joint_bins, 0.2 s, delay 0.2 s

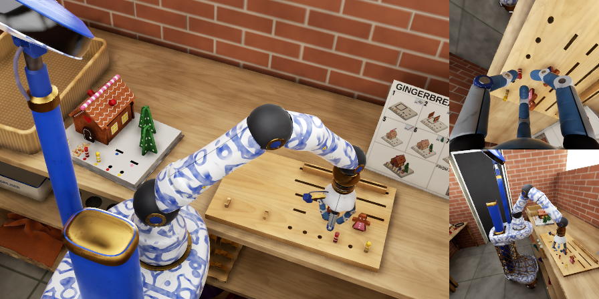R joints 66 40 18 98 -15 45 -43, 355 -381 911, 0 2 -100, 100 4 0, 26, tips 0 -21 147, 18 11 147, -18 11 147. Torso joints 576. Base. Camera -697 -444 2216, 65 24 -72, 38 -92 3

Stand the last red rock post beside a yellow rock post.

128 131 127 126 127 127 127 47 128 128 128 128 128 128 128 128 128 128 128 128 128
